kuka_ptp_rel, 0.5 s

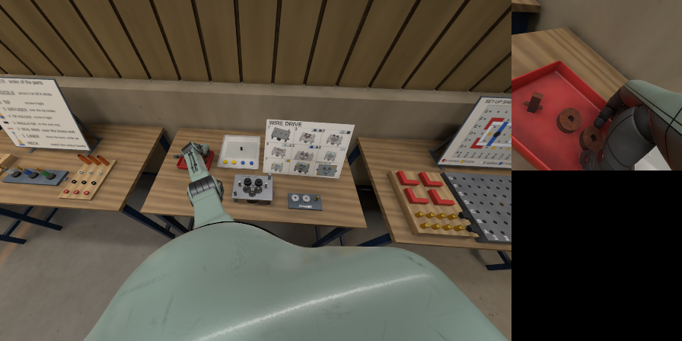R joints -1 45 31 -23 -44 39, 835 -26 25, 0 0 -100, 90 -44 0, 27, tips 20 24 148, 20 87 150, 9 53 81, -13 49 72. Torso joints 720. Base. Head -26 56. Camera 94 -31 888, 50 -25 -83, -44 -90 0

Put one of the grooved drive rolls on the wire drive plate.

PTP_REL {A1 0.63, A2 -6.04, A3 19.32, A4 3.78, A5 -12.38, A6 -5.95}
GRIP(27.6)
SET_middle({middle_x -0.6, middle_y -0.7, middle_z 5.4})
SET_ring({ring_x 0.1, ring_y 0.0, ring_z 4.1})
